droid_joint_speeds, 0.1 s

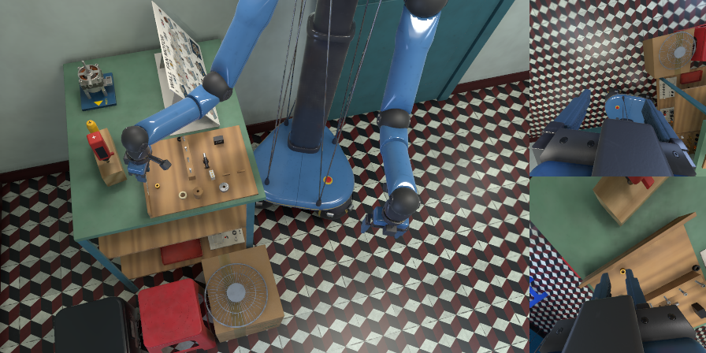R joints 35 31 73 -6 -101 53, 519 -548 117, -1 -11 -99, -100 -1 1, 29. L joints 2 28 81 0 -109 -2, 595 231 130, 0 0 -100, 0 -100 0, 94. Torso joints 742. Base. Camera 1103 -108 1356, -46 -3 -89, -15 99 4

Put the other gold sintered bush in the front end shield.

[-0.04, -0.25, -0.05, 0.07, 0.33, -0.19, 0.69, 0.00, 0.00, 0.00, 0.00, 0.00, 0.00, 0.00, 0.001, 0.000, 0.000, 0.00]
